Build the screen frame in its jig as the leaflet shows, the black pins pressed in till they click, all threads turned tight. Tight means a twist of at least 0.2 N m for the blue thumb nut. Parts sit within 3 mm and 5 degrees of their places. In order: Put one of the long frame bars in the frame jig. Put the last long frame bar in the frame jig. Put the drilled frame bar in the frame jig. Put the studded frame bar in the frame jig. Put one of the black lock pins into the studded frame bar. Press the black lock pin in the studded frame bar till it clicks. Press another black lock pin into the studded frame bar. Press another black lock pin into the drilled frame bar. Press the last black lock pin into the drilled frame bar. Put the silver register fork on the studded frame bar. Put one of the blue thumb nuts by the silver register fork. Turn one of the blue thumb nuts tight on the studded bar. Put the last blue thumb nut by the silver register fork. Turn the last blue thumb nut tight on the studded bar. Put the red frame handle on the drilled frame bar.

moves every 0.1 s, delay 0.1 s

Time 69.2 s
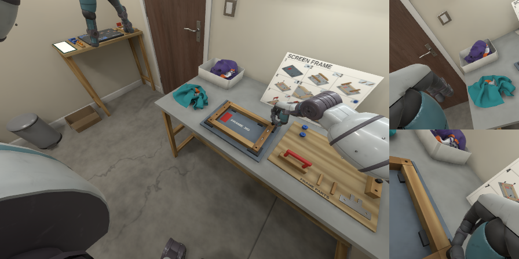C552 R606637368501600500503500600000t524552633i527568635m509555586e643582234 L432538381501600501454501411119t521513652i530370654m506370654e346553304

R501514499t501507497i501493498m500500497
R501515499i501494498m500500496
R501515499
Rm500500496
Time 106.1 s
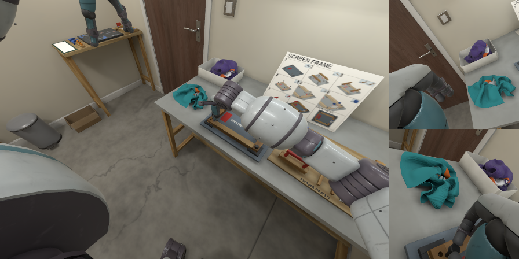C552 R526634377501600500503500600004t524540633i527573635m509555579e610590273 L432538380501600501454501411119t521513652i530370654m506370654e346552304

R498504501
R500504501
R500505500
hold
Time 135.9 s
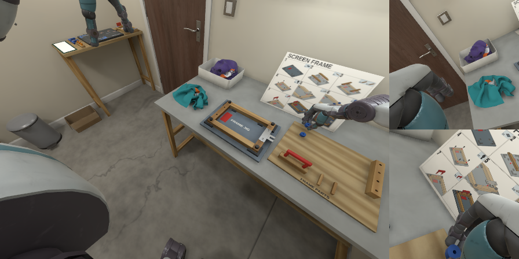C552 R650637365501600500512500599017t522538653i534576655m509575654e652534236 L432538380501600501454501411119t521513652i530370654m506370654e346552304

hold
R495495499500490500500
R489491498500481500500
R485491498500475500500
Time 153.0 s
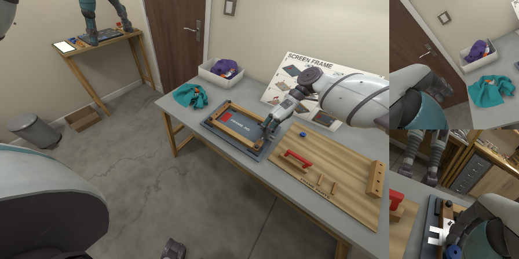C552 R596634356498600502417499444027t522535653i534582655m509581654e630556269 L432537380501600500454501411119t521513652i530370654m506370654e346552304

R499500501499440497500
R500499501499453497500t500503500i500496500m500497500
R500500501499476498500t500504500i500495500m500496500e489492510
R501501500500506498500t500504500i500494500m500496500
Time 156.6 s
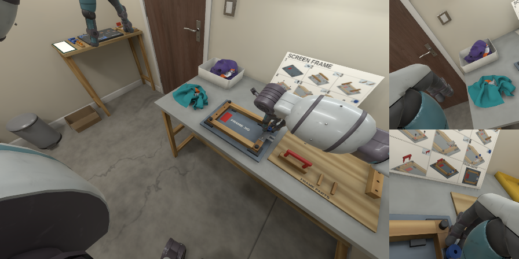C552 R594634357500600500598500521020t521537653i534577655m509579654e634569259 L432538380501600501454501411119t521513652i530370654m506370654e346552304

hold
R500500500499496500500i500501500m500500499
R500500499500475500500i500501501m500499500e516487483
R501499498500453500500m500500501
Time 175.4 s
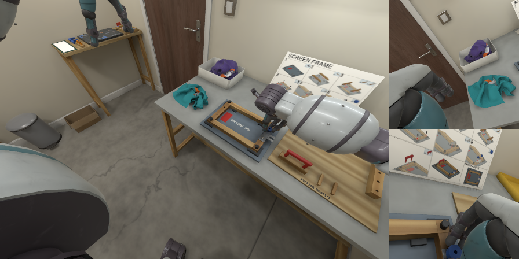C552 R594634357500600500598500522020t521538653i534578655m508578654e635568258 L432538380501600500454501411119t521513652i530370654m506370654e346552304

Rt500498500i500502500m500502500
Rt500498500i500502500
R499500500500496500500t500499500m500500499
R500500499500476500500e515489482
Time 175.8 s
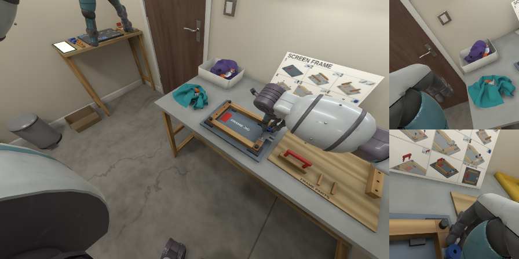C552 R594634357500600499598500522023t521536653i534580655m508580654e634568259 L432537380501600501454501411119t521513652i530370654m506370654e346552304

R501499498500454500500
R502498497500442500500e534479451
R501499497501441501500e531479451
R502498499501446502500
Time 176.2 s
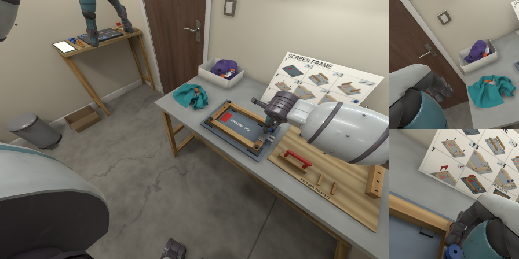C552 R594634356502600498572500570024t521536653i534580655m508580653e643562248 L432538380501600500454501411119t521513652i530370654m506370654e346553304

R502498500501453502500m500500501e517484467
R502499500501458501500
R501499501501464501500e508483487
R500501500500469502500m500501500e505474497
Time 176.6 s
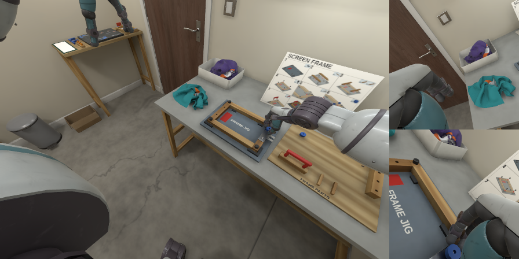C552 R595634356502600500509500600024t521536653i534581655m508580654e651555234 L432538380501600501454501411119t521513652i530370654m506370654e346553304

R501499500500472502500t500499500i500501500m501501500e502463505
R501498500500472501500e499461510
R501499500500473501500e497476511
R501500500500475501500m500501500
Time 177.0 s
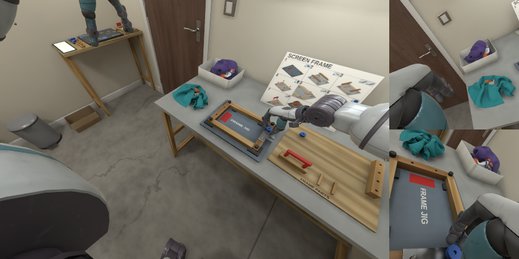C552 R595634356502600500466500594025t521535653i534581655m509581654e652542236 L432538380501600501454501411119t521513652i530370654m506370654e346552304

R501501500500475501500e497506507
R500501499500475501500
R500500500500474501500
R501501500499470501500e493522512
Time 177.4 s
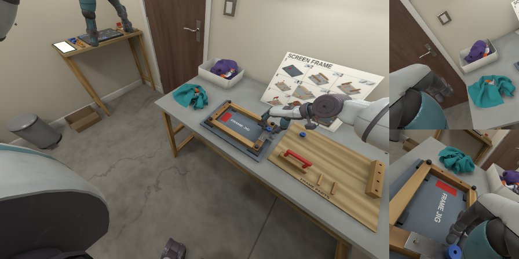C552 R595634356501600501434500575026t521535653i534581655m509581654e650542238 L432538380501600501454501411119t521513652i530370654m506370654e346553304

R501500501499465500500
R501500501500462500500e485516528
R501501501500455500500
R502500502499447499500e470509549
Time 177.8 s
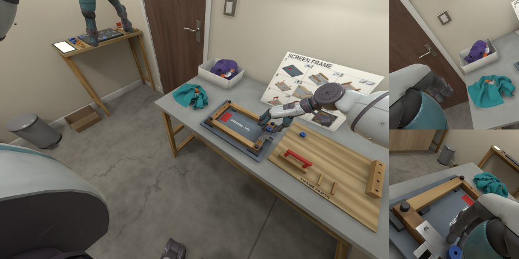C552 R595634356500600501406499535026t521535653i534581655m509582654e646551246 L432537380501600501454501411119t521513652i530370654m506370654e346552304

R500501502499443499500
R500500503499441499500e458498557
R500501502499440498500
R500499502499439497500e458490548
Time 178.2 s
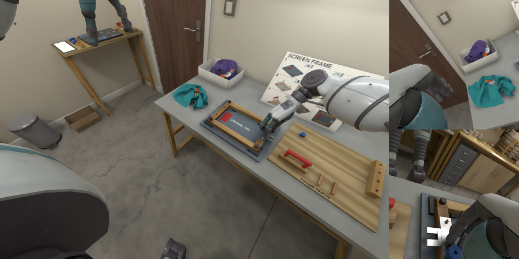C552 R596635356498600502410499457026t521535653i534581655m509582654e633554266 L432538380501600500454501411119t521513652i530370654m506370654e346552304

R499501501499440497500
R500499502499442497500i500499500e471485530
R500501501499459497500t500503500i500495500m500496500
Rt500504500i500495500
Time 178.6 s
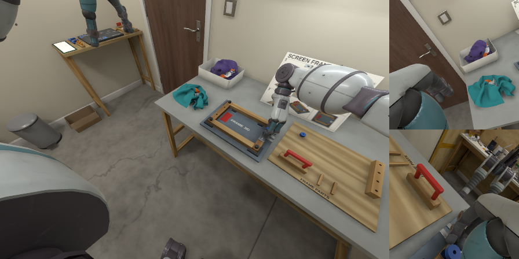C552 R595635357497600501475500403026t521535653i534581655m509582654e619551281 L432538380501600500454501411119t521513652i530370654m506370654e346553304

Ri500494500m500496500
R502500500500501499500t500498500i500499499m500495500
R502500500500518499500t501501500i499498499m500499500
R502500500500541499500t502512497i499493498m500495498e514509486
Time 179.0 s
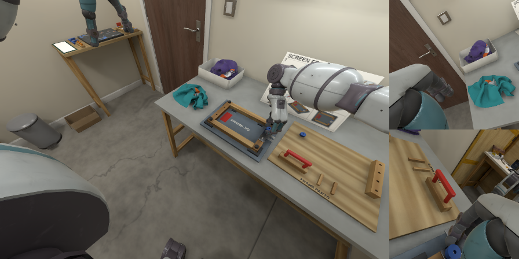C552 R595635357499600500489500401020t521537653i534577655m509578655e617549283 L432538380501600501454501411119t521513652i530370654m506370654e346553304

R502500499500555500500t502523493i498488496m499490495
R502500499500558501500t503526491i498486496m499488494e532509467
R502500498500558501500
R501499498500559501500t504524492m500488495e540503451
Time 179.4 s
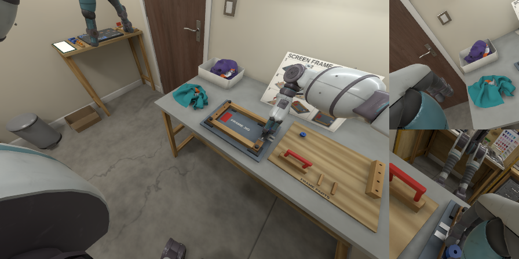C552 R596635357500600500428500430015t520540652i534575654m508576654e626553274 L432538380501600500454501411119t521513652i530370654m506370654e346553304

R500499498501559501500
R500499498501558501500e538496443
R500499498501553501500
R499499499502548501500e525486457
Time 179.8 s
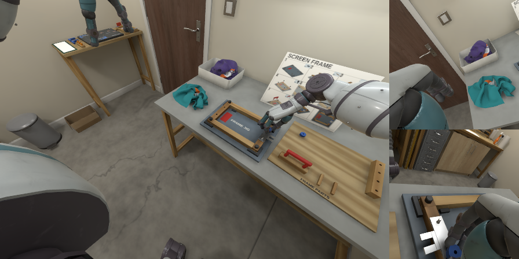C552 R596635356501600499400502507015t520540652i534574654m509576654e641553254 L432538380501600501454501411119t521513652i530370654m506370654e346553304

R498499499502543501500
R498499499502536501500t507525491e514480475
R499499499502529501500
R500500500501526501500
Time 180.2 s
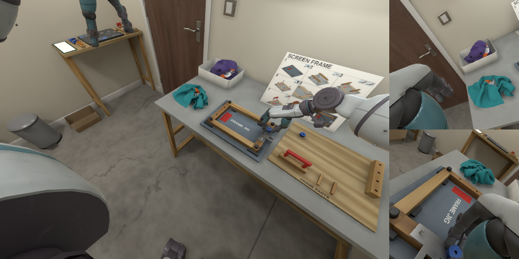C552 R595635356501600500423501564014t518540652i534573654m509576654e649546241 L432538380501600501454501411119t521513652i530370654m506370654e346553304

R500500500501526500500e503474495
R500500499501520500500
hold
R500500500t510525491i497488495
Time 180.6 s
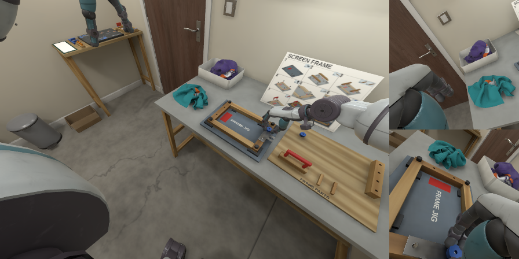C552 R595635356500600501449500586014t518540652i534573654m509577654e651538238 L432538380501600501454501411119t521513652i530370654m506370654e346553304

hold
R500500500500501500500
hold
R500500500500503500500
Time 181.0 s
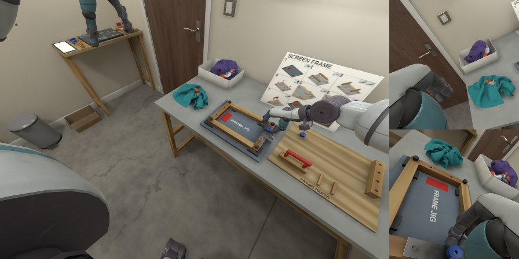C552 R595635356500600501451499587014t518540652i534573654m509577654e651537238 L432538380501600501454501411119t521513652i530370654m506370654e346553304

R500500500500511500500e501501498
R500500500499519500500t511525492e502509495
R500500500500517499500
hold
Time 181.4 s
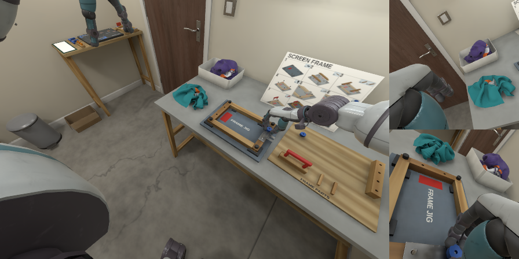C552 R595634355500600500463500593014t518540652i534573654m509577654e651539237 L432538380501600500454501411119t521513652i530370654m506370654e346553304

hold
R500500500500501500500t512525491
hold
hold
R500500500500508500500t513525491
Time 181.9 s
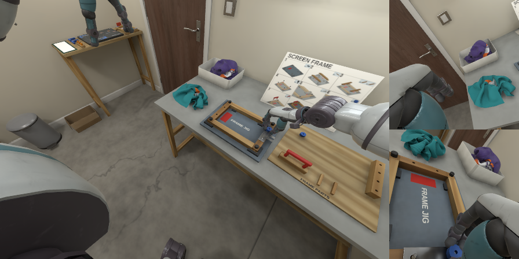C552 R595635356501600501470500595015t518540652i534573654m509577654e652540236 L432538380501600501454501411119t521513652i530370654m506370654e346553304

R500500500500519500500
R500500500500520500500
R500500500500511500500
hold
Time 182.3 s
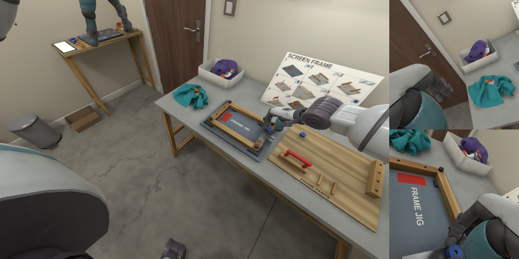C552 R595635356500600500488500599015t519540652i534573654m509577654e652542236 L432538380501600501454501411119t521513652i530370654m506370654e346553304

hold
Rt513525491i497487495
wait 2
R501500499
hold
Rt514525491
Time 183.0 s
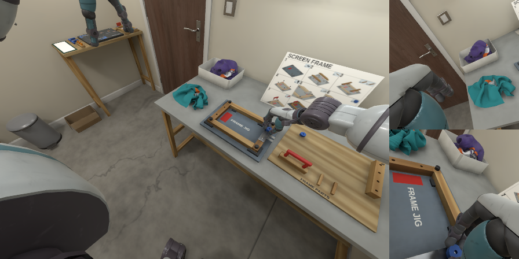C552 R595634356501600500490500599015t520540652i534574654m509577654e652542236 L432538380501600501454501411119t521513652i530370654m506370654e346553304

hold
hold
R500500499500507500500
R500500500500517500500
R500499500500517500500
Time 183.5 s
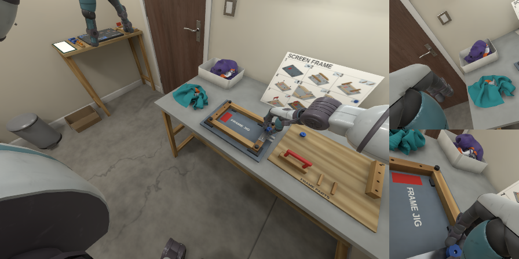C552 R595634355500600500493500600015t521540652i534574654m509577654e652543235 L432538380501600501454501411119t521513652i530370654m506370654e346553304

R501499500500510500500t513524491
Rt506512497i499494498m499493498
Rt493498500i500501500m500499500
Rt490496501i500502501m500501500
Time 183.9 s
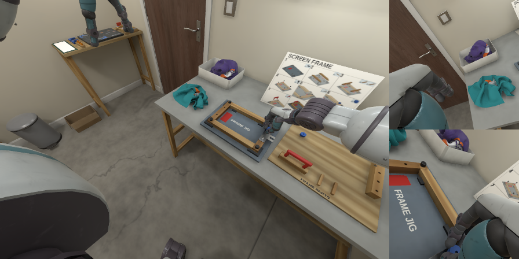C552 R594634356500600500508500600011t530543652i533572653m509578654e651546236 L432538380501600500454501411119t521513652i530370654m506370654e346553304

Rt492496500i500502500
Ri500502500m500500499
Rt498498500i500502500m500501500
Rt498495500i500506500m500504499
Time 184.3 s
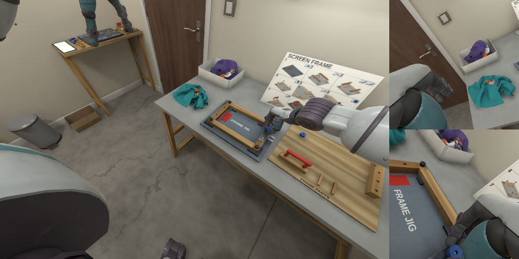C552 R594634356500600500508500600019t522538653i534575654m509580655e651546236 L432538380501600501454501411119t521513652i530370654m506370654e346553304

R501500500t499494500i499508500
Rt500496500i499508500
Ri500504500m500500501
R499495500t501498501i500502501m500501501
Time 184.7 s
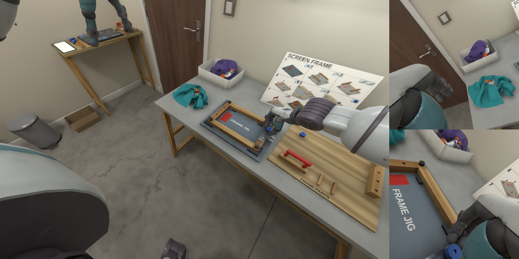C552 R595634356500600500508500600030t520533653i533583654m509584654e651545236 L432538380501600501454501411119t521513652i530370654m506370654e346553304

R499487500
R509484499500494500500t500497500i500502500m500503499
R524488498500485500500m500503500e506483486
R534495498500480500500t500498500e506477486
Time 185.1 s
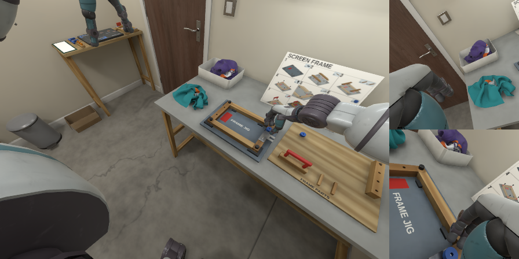C552 R596630355501600500505500600034t521531653i534585655m509585655e652543235 L432538380501600501454501411119t521513652i530370654m506370654e346553304

R535499499500480500500i500501500e504480490
R534502499500481500500e503489491
R532502500500481500500e502499493
R531503500500481500500e502510493
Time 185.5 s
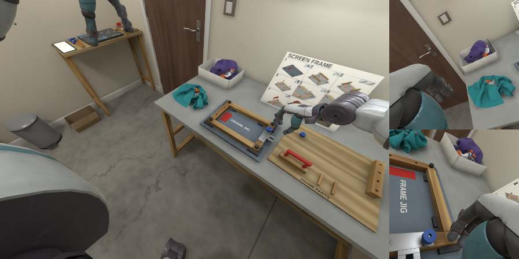C552 R610629355501600500477500597038t521529653i534587654m509587655e654536230 L432537380501600501454501411119t521513652i530370654m506370654e346552304

R531505499500481501500e502524492
R532506498500481501500e501533492
R536507499500479500500e498538497
R541509499500476500500e493543506
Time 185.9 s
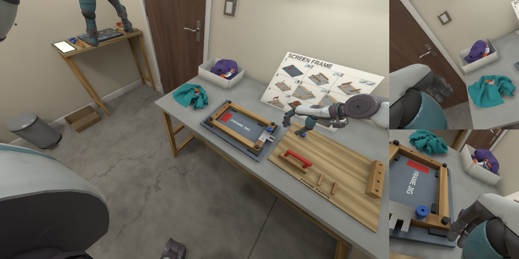C552 R621631354500600501454500589038t521529653i534587654m509587655e655544227 L432538380501600501454501411119t521513652i530370654m506370654e346553304

R541512498500475500500e490540513
R536515498500478500500
R525515499500483500500
R513507500
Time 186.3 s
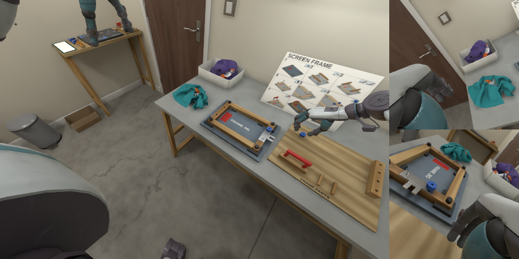C552 R639636353499600501425499566038t521529653i534587654m509587655e651560231 L432538380501600501454501411119t521513652i530370654m506370654e346553304

hold
hold
hold
R499506502499500498500
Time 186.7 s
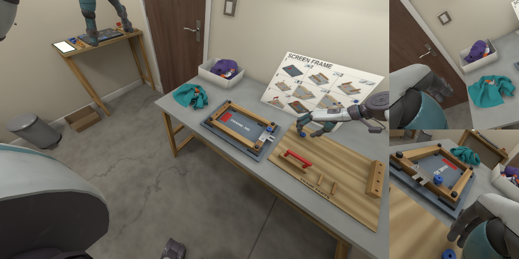C552 R643637353499600501420499560038t521529653i534587654m509587655e650561233 L432537380501600501454501411119t521513652i530370654m506370654e346552304

R499512503498499498500t500502500i500499500m500498500
R499514502t500506500i500495500m500494500
R501511501500500499500
R501506500t500505500i500495500m500494500
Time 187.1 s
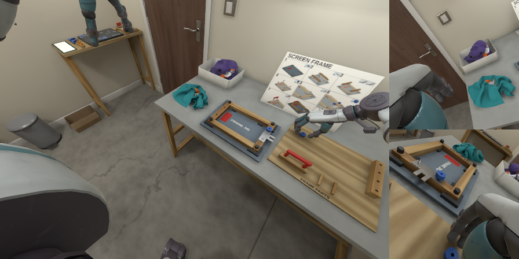C552 R642641354501600499420501559034t521531653i534586655m509585655e649563235 L432538380501600501454501411119t521513652i530370654m506370654e346552304

R500502500t500504500i500495500m500494500
Rt500504500i500495500m500494500
Rt500504500i500495500m500494500
Rt500505500i500495500m500494500
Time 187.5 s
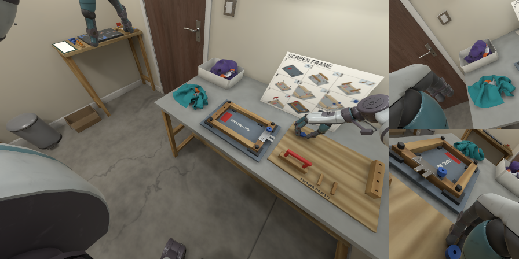C552 R643643354502600500420502560022t521536653i534579655m509577655e648564236 L432537380501600501454501411119t521513652i530370654m506370654e346552304

Rt500500499i500495500m500499499
Rt500503499i500499500m499497499
Rt501508498i499498499m499496498
Rt501513497i499497498m499494498
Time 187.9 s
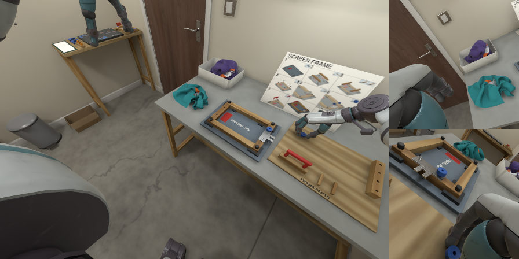C552 R643643354502600500420502560019t521536653i534575655m509575655e649564236 L432538380501600501454501411119t521513652i530370654m506370654e346552304

Rt501511498i499497499m500495498
R500497500
R500492500t500509498
R500485500i499496499
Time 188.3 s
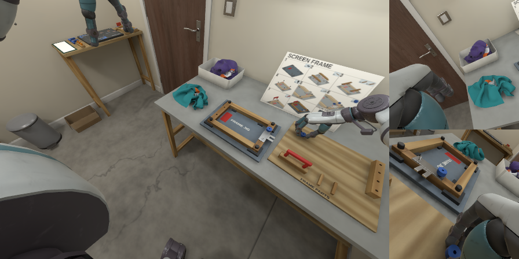C552 R643643354502600500420502560017t522538653i534576655m509575655e649563235 L432538380501600501454501411119t521513652i530370654m506370654e346552304

R500482500
R500487500m500494498e502491499
hold
Rt499510497i500495498
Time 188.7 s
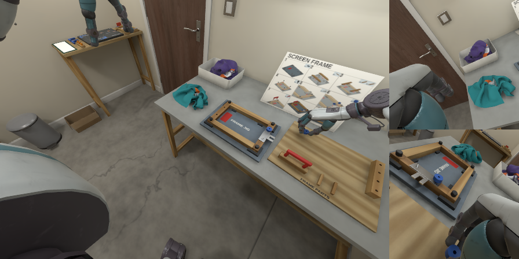C552 R643637354502600500420502560017t522538653i533576655m509575655e650561235 L432538380501600501454501411119t521513652i530370654m506370654e346553304

hold
hold
Ri499496499
R495497499500495500500t500511497
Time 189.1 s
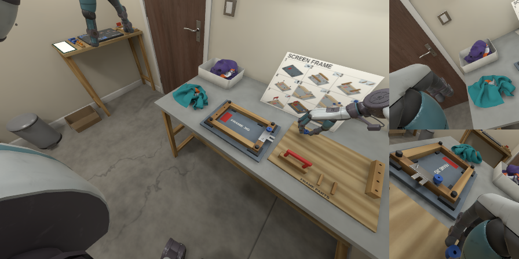C552 R643637354502600500420502560017t521538653i534575654m509575655e650560235 L432538380501600501454501411119t521513652i530370654m506370654e346553304

R487492497500486500500m499493497
R478489496500477500500
R471490496499470500500t501512497i499495499
R467492495499466500500e488498528
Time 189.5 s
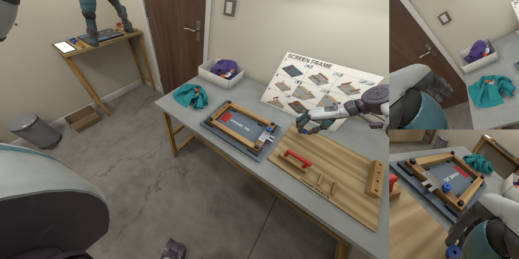C552 R638634353502600500410502544017t521538653i534576654m509575655e648560238 L432538380501600501454501411119t521513652i530370654m506370654e346553304

R466493495499464500500e487495530
R466494494499464501500t500512497i499495498e486495530
R466495494498464501500e484496530
R466495494498464500500e483497529
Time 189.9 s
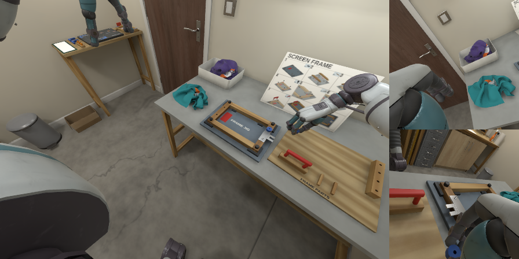C552 R624631351501600501400501495016t522539653i534576655m509575655e643559248 L432538380501600500454501411119t521513652i530370654m506370654e346552304

R466496494499464500500e484497527
R466496494499464500500e484496526
R466496494499464500500e483496526
R465497495499464500500e483495524
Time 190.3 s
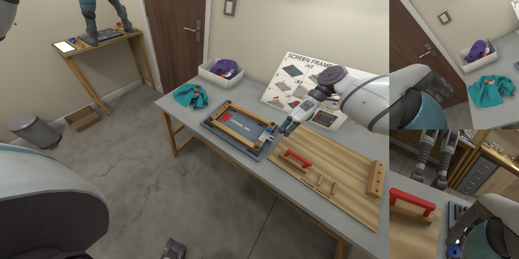C552 R610629348501600501416501446016t521539653i534576654m509575655e637557259 L432538380501600500454501411119t521513652i530370654m506370654e346552304

R465498494499465499500e484493522
R465499494499465499500e484484524
R466498495499465500500e483473526
R470502495499468500500e484475522
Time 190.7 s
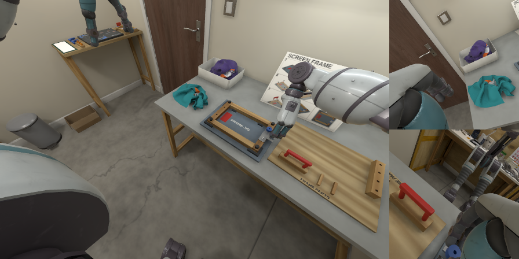C552 R595628346500600501454501411016t521539653i534576654m509575655e631554268 L432538380501600501454501411119t521513652i530370654m506370654e346552304

R475505495500473500500e487486516
R483505496500482500500
R492503498499492500500
R499501500
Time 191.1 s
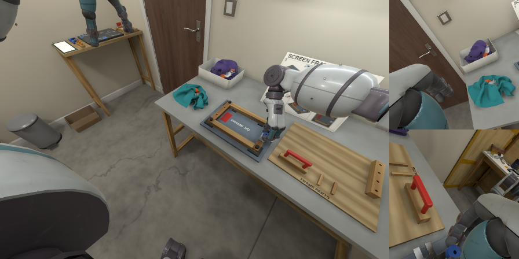C552 R585630344500600501492501400016t521539653i534576654m509575655e626547275 L432538380501600500454501411119t521513652i530370654m506370654e346553304

hold
hold
R501503500
R501506500
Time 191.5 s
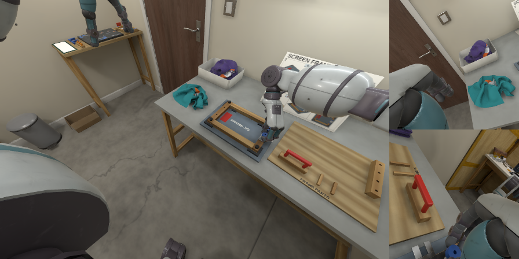C552 R584630344500600500493500400016t521539653i534576654m509575655e625547276 L432538380501600501454501411119t521513652i530370654m506370654e346553304

R500506500
R500504500
R500504500
R500505500
